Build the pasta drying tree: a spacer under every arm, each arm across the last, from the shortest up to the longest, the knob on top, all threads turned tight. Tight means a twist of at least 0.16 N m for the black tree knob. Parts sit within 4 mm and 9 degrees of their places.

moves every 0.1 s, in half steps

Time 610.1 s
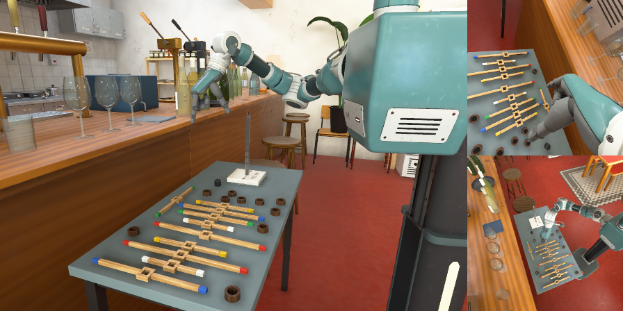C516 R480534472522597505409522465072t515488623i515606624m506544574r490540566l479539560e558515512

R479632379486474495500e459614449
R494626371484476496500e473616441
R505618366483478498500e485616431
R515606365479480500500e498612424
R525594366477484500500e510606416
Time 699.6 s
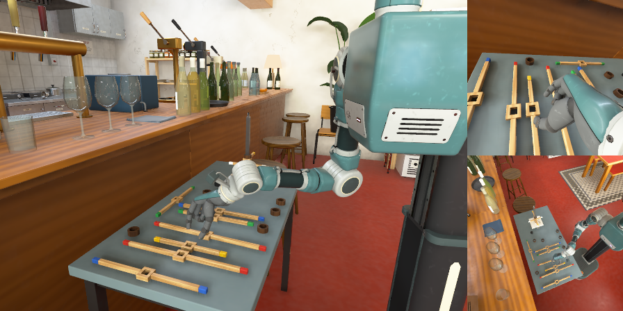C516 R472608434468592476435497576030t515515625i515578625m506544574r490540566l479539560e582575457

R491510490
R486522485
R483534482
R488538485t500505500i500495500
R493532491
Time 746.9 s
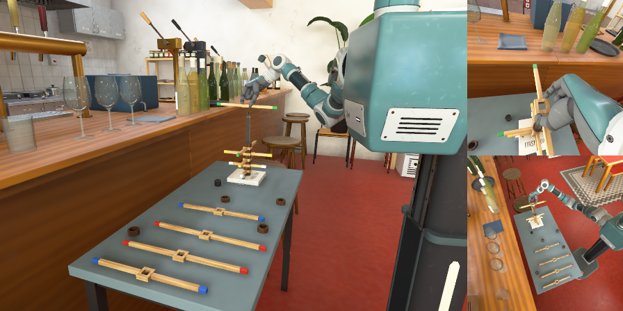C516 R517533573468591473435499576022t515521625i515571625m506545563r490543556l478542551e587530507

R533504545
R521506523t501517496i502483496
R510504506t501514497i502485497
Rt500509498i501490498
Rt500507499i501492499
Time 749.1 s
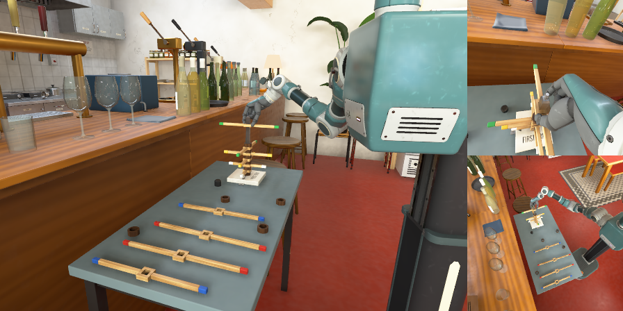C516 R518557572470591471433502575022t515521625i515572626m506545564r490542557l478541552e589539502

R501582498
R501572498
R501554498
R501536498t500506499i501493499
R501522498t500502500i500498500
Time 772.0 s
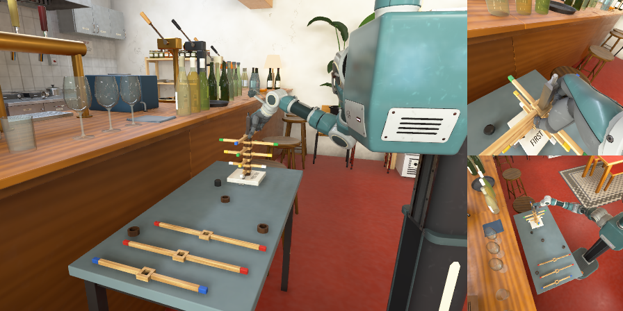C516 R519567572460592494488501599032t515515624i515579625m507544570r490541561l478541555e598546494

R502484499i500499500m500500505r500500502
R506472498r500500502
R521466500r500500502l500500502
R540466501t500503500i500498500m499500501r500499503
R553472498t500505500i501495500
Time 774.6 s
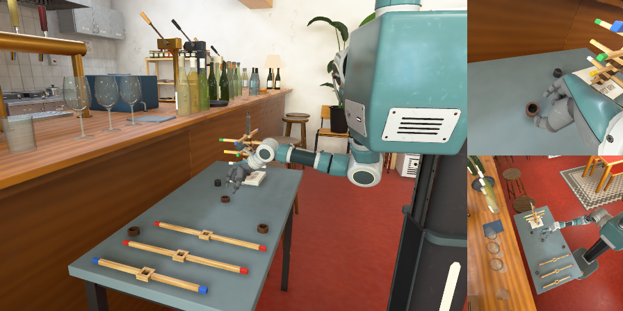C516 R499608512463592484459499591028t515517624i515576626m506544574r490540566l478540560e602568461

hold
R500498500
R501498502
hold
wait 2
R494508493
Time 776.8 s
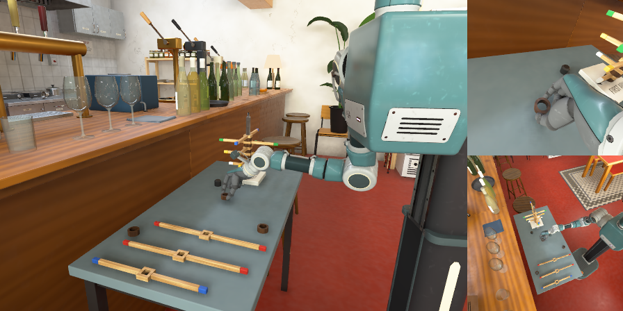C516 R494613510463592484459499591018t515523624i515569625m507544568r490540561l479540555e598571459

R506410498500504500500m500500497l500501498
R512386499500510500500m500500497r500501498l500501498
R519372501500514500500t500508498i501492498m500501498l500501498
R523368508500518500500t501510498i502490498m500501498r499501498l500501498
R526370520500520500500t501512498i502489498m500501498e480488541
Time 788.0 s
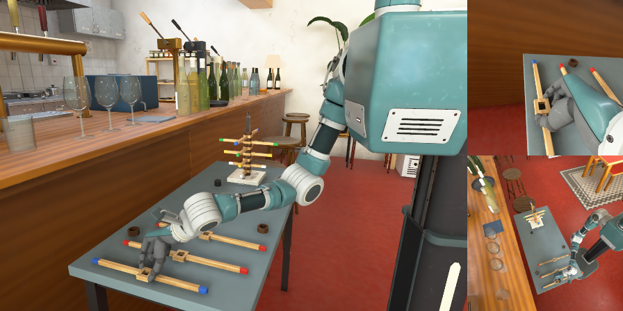C516 R446617401468591475435498576021t515521624i515571625m507544569r490540561l479540556e548575441

R502472501t500514498i502486497m500500497r500500497l500500498
R506446507t500509499i501491498m500500497l500500498e496496516
R512428520t501508499i501492499m500500497r500501497l500500498e494492533
R521422546i500493499m500500497r500501498l500501498e501490556
R530424573t501510498i501492498m500501498e515488570
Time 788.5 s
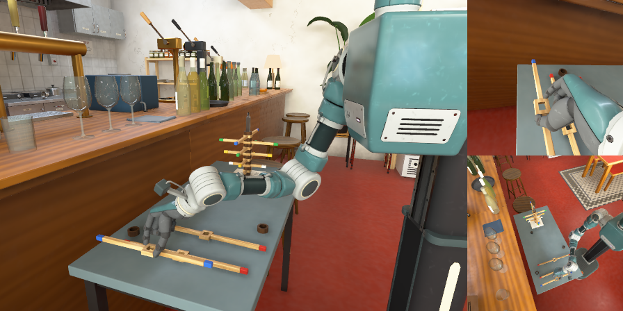C516 R449601409468591475435497576022t515520624i515571626m507544565r490541558l479540552e548573448

R538428591t501511498i501490498r499501499l500501499e528486579
R542434598t501513497i502488497m500501499l500501499e537484583
R545438602t501514497i502486497r500501499e542478586
R545440604t501515497i502484496r500502499e544470585
R545442604t501517497i501483496m500500499e549464586
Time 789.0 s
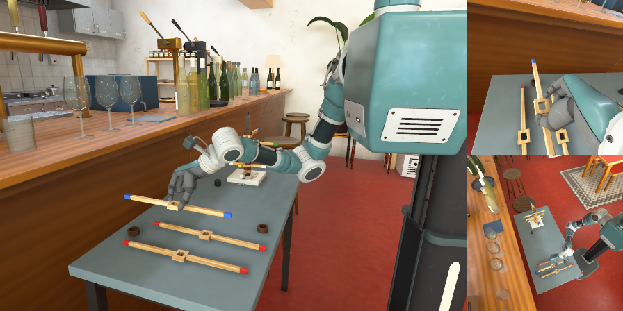C516 R460584436468591475435498576022t515521624i515571625m507545563r490543556l478542551e559568470

R546444606e552456585
R546446606t501511498i501488497e557448586
R546446606t501510498i502489498e562438582
R544446606t501508499i502492499e565428579
R546446606m500499501e572420573
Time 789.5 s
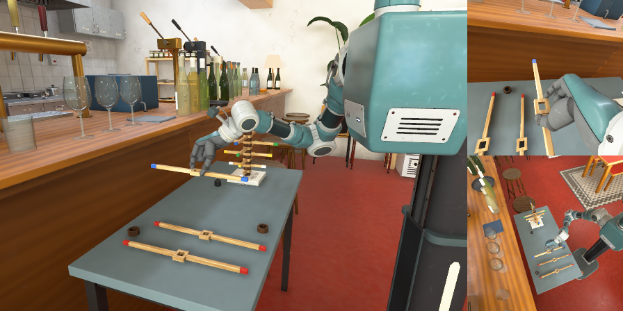C516 R472570465468591475435498576023t515521624i515571626m507545563r490543556l478542551e575553492

R546448606t500508499r500500501l500500501e576414566
R546448606m500500501
R544446606
R544446606l501500500
R544446608502502501500t501510498i501490498
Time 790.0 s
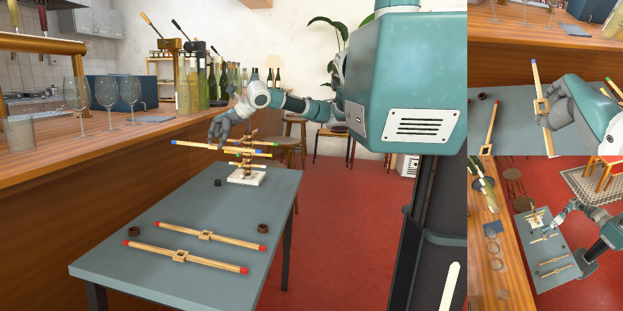C516 R485556494468591474435498576022t515520625i515571626m507545564r490543557l478542552e595534503

R545448610t501512498i501488498r500500499
R545448610t501513497i501487497m500500499l500500499
R545450610t502515497i502485496
R545452612t501516497i502484496
R545456612i502483496
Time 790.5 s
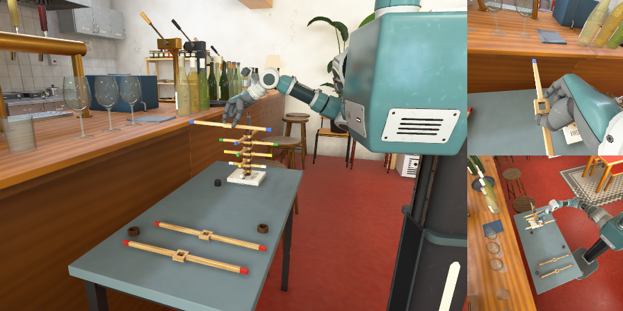C516 R496545521467591474435498576022t515521624i515571625m507545563r490543556l478542551e604534500

R545458612502500499500t501517496
R547458611i502484496e497480511
R547460611e492474517
R547466611e486472518
R546472614e479468522
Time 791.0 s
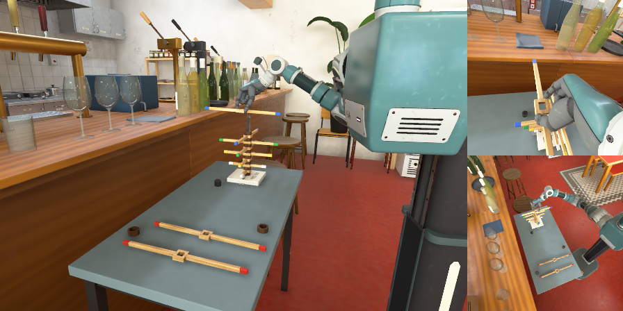C516 R511534554467591473435499576021t515521624i515571625m507545563r490543556l478542551e602529503

R546478614e475464523
R543488602e475464523
R537496587
R525504562
R516504535
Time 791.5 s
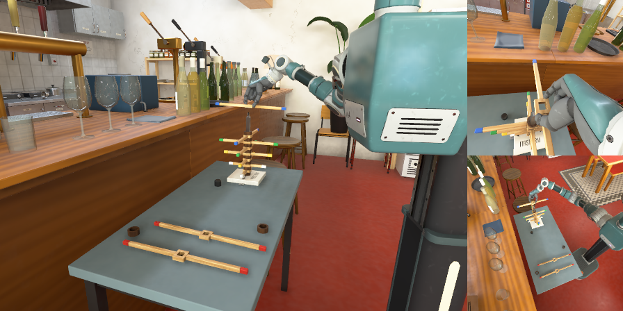C516 R520533577468591473434499575021t515521624i515571625m507545563r490543556l478542551e596520509

R508502512
Rt501511498i502488498
Rt500507499i501492499
Rm500500501
R501500498t501508499l501500501
Rr500500501
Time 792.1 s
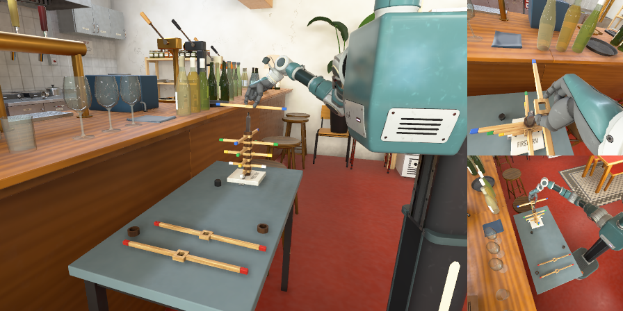C516 R521534578468591473435499576022t515520624i515571626m507545563r490543556l478542551e596520509

R499500490
R495502481499502498500
R493508473497502497500
R491518474497500497500
R492528479
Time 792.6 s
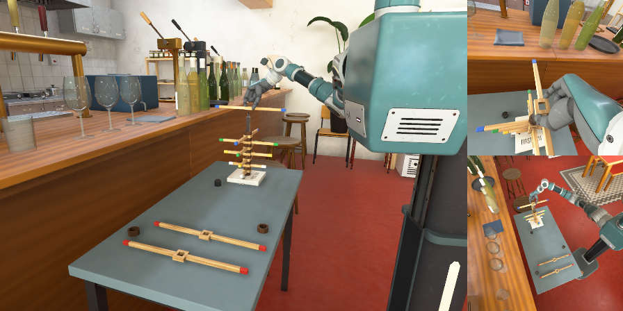C516 R519536574469591472435501576022t515520625i515571626m507545564r490543557l479542552e597522508

R497538490
R501540496
R501540498
R501546496e505510495
R501558498
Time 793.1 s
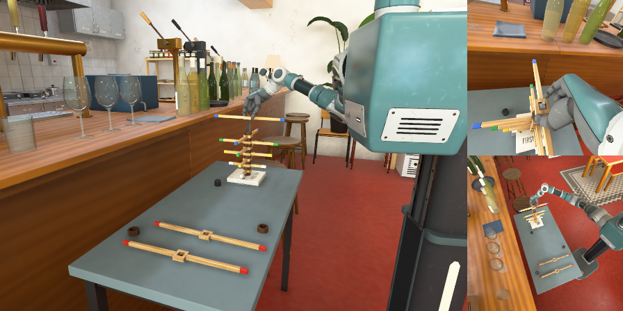C516 R518547573469591472435501576022t515520625i515571626m507545564r490543557l479542552e599526506

R503560497
R501550498
R501534498t500504499i501496499
R501522498t501500500i500499500
R501512496t500499500i500501500
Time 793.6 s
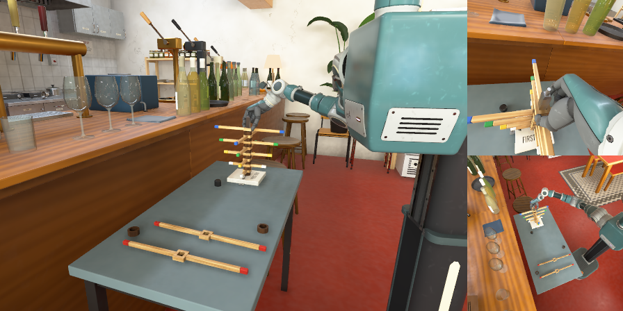C516 R519559573469591472435501576023t515520624i515571626m507545564r490543557l479542552e599530504

Rt500499500i500502500
R501500498t500498500i500502500
Rt500497500i500503500
Rt500494500i500507500m500499504r500500502l500499502
Rt500497500i500505500m500500506r500497504l500500503
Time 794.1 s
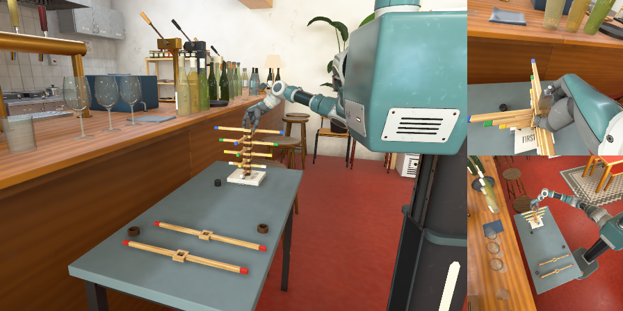C516 R519560573469591472435501576028t515516625i515575626m507545564r490543557l479542552e599531504

Rt500499500m500500506r500497504l500498505
R499496496t500501500i500499500m500500505r500500502l500500503
R498496494m499499504r500500502l500500502
R501496496m499499503r500499503l500500502
Rr500499503
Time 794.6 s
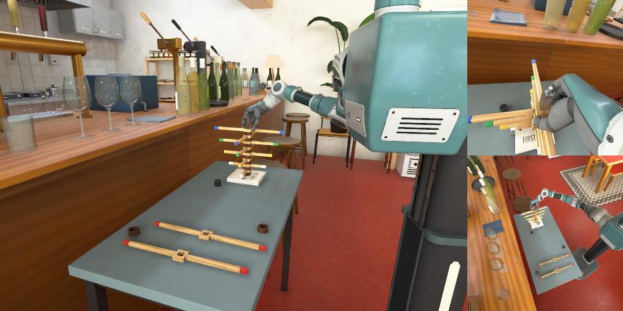C516 R519560572469591472435501576031t515515625i515578626m506543573r490540564l478540558e599531504

Rm500500501
R501496496r500500502
R501484498l500499501
R504472501
R518464514l501499501
R533466522t500503500i500498500
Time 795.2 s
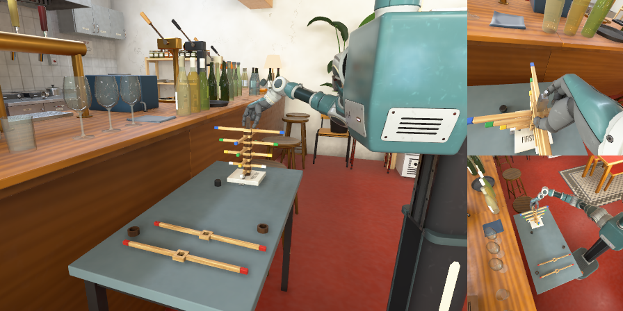C516 R520555574469591472435501576031t515515625i515578626m506543574r490540566l478539559e599529504

R548472522500498500500t500505499i500494499r500501499
R555478510500494500500t500502500i500498500r500501500
R556482478500490500500
R553488444500484500500e539522475
R549500408500476500500e551534461
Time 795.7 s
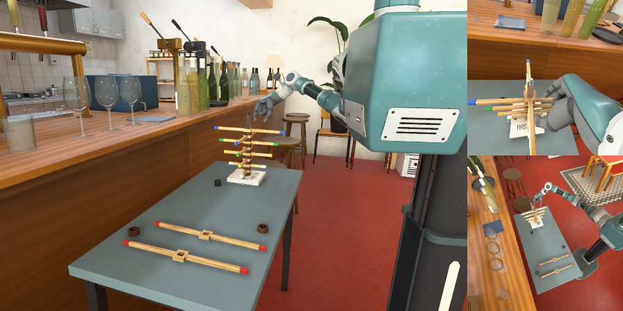C516 R534550572471591470430501571027t515517624i515576626m506543574r490540566l479539560e604530502

R541510385500470500500
R525528373500468500500
R511542373500466500500
R497552374498466501500
R489558377498466501500
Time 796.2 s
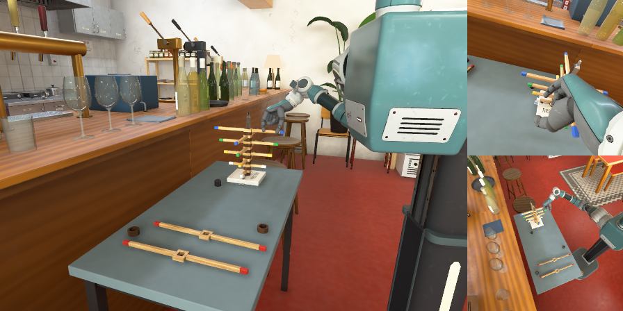C516 R540557541480591464413500549027t515517625i515576626m506543574r490541566l479539560e616543486

R482564376498468501500
R479566379498468501500e520530451
R475564380498470501500e514526455
R474564383498470501500
R471564381500470500500
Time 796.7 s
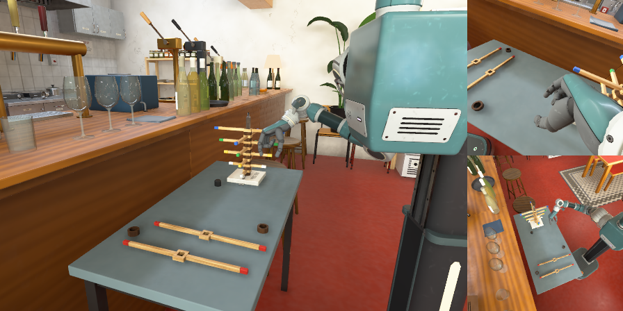C516 R534574509491591459403500522027t515517625i515576626m506543574r490541566l479539560e621552472

R470566384500470500500
R470566384499472502500
R471566386499472502500
R473566385500474500500
R474568389500474500500
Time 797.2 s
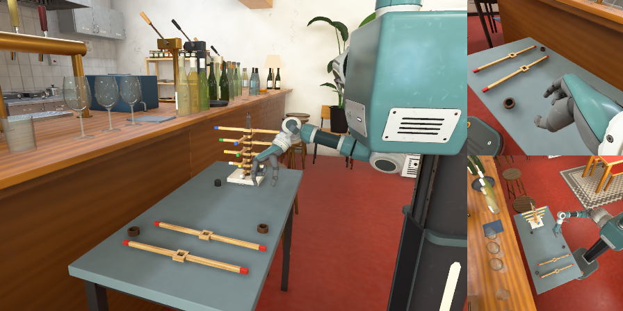C516 R527590482500591458400500498027t515517625i515576626m506543574r490541566l479539560e620558463

R479568402499478502500
R484564419499484502500
R491550444500492500500
R498534469500496500500
R501516487
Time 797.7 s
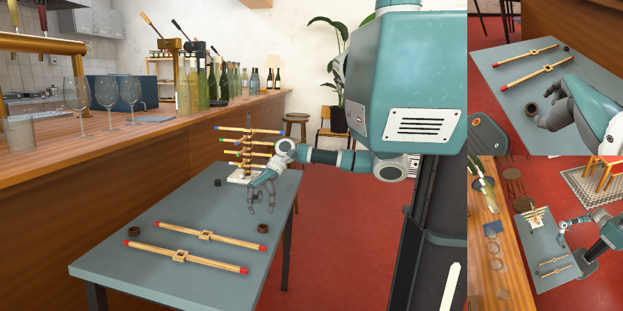C516 R523607460507591458402499482027t515517625i515576626m506543574r490541566l479539560e618563456

hold
hold
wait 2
R500500500
R498502501e496504495
hold
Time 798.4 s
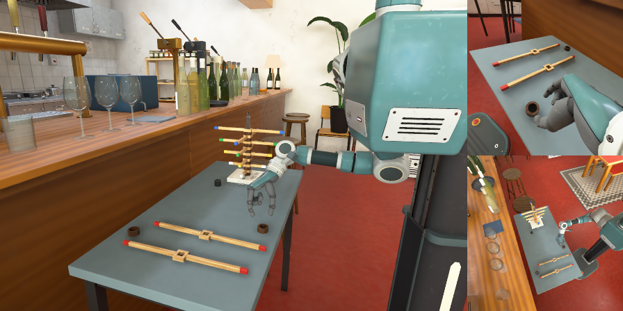C516 R523608460506590458402499482027t515517625i515576626m506543574r490541566l479539560e618563455

hold
hold
R502508491
R503518482
R505530474
R505538472t500502500i500495500
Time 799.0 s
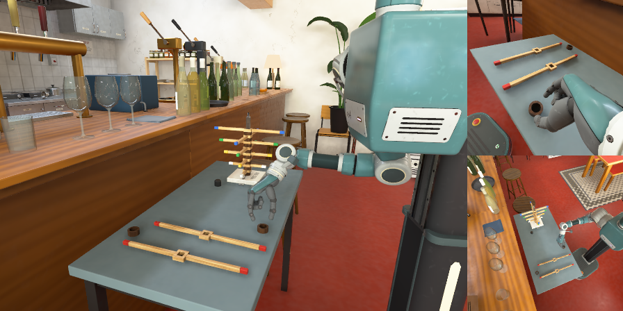C516 R524611457507591458402499482027t515517625i515576626m506543574r490541566l479539560e619564452

R503536481t500505500i500493500
R500528492502500499500i500493500
R500516500t500505500i500492499
R500506500t500505500i500492499
Rt500505499i501493498
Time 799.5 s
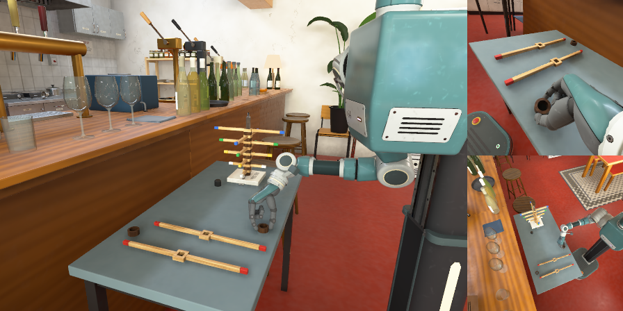C516 R524617455507591458402499482019t516521625i515569626m506543574r490541566l479539560e618564450

Rt500511497i502488497m500500497r500500497l500500498
Rt500517496i502483495
Ri502484496m500500497r500500497l501500497
R499498498m500500497r500500497
R499488498m500500497l501501497
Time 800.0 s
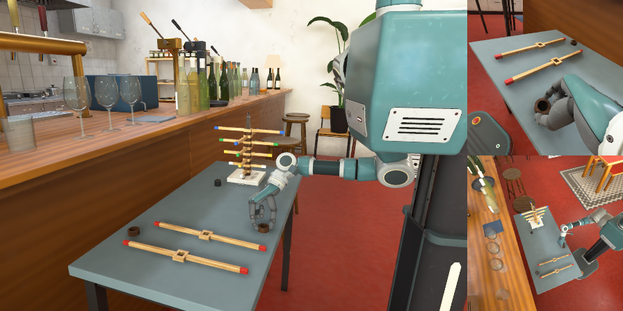C516 R524617455507591459402499482018t516522624i515567626m506544570r491540562l479539557e618564450

R498472499t500514497i502487497m500500497r500500497
R499446504500502500500t500509498i501491498m500500497l500500498
R500422516500504500500t500508498i501493498m500500497r499500497l500500498
R499408540500508500500t500508499m500500497r499501498e504488530
R498404561500512500500i501491498m500501498l500501499e496490538
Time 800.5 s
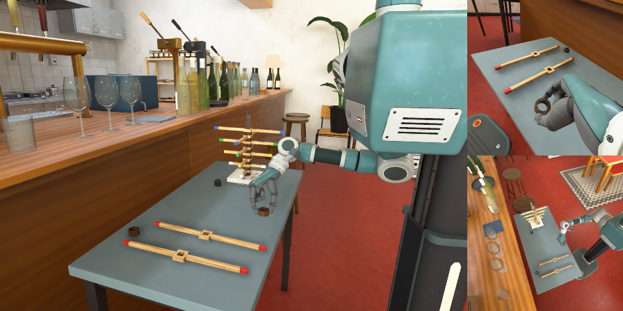C516 R524602459505591459401499486019t515522624i515568625m506544565r490540558l479540553e620562454

R497406578500516500500t500510498i501490498m500501498r500501499l500501499
R497410586500518500500t501512497i501488497r500501498l500501499
R496412590500518500500t501514497i502487497l500501499
R496416590500518500500t501515497i502485496r500501499l500501499
R494418593500520500500t501516496i502483495r500502499
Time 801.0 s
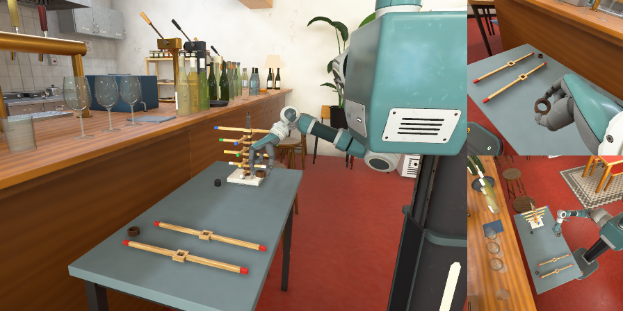C516 R523578483498591459400499502018t515522624i515567626m506545563r490542556l478542552e618557468

R495418595499520498500
R495418595500520500500
R496420597500520500500t501514497i503486496
R496422597500520500500t501512498i502488497
R496422597500520500500t500511498i501489498m500501499
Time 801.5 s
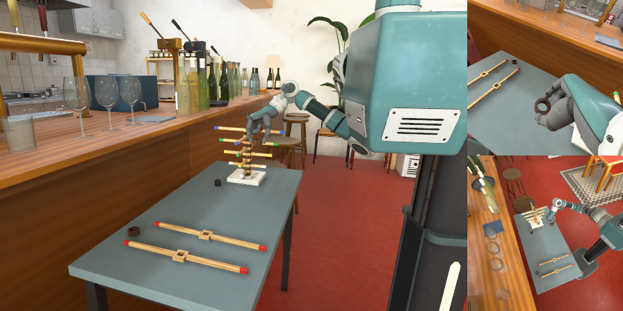C516 R522556509490591459402499521019t515522624i515567625m506545563r490543556l478542551e611549485

R496426599500522500500t500509498i501491498
R497428601502522499500t500508499i501493499m500500501
R495432603502522499500i501491498r500499501
R494436607502522499500t500510498i501490497m500500501
R495446611500522500500t501512498i502488497
